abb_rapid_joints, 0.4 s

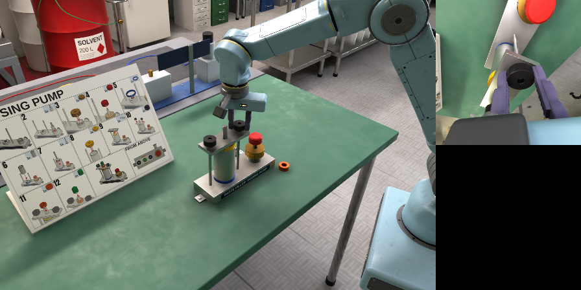R joints -11 28 0 89 -20 74 63, 580 105 179, 0 1 -100, -95 -31 0, 30. Torso joints 515. Base. Camera 241 816 693, 38 -71 -59, -88 -48 0
MoveAbsJ [-11.0,28.2,0.4,89.3,-20.2,73.7,62.7], vmax, fine, tool0;
g_MoveTo 29.8;
Set_torso [515.4];
Set_base [0.0,0.0,0.0];

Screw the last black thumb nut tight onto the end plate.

MoveAbsJ [-18.7,28.3,-13.2,90.0,-13.4,74.1,108.4], vmax, fine, tool0;
g_MoveTo 21.8;
Set_base [0.0,-0.1,0.0];
